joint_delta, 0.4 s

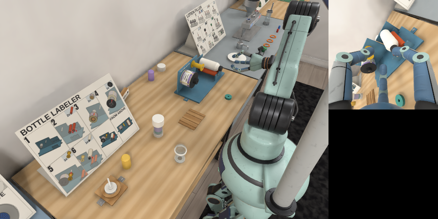R joints 104 53 102 90 77 27, 85 -569 149, 90 -33 -28, -27 9 -96, 43, tips 0 -29 147, 26 15 146, -25 14 147. Torso joints 316. Base. Camera 199 614 844, 17 -71 -69, -97 -24 1

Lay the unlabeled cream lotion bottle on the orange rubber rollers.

done
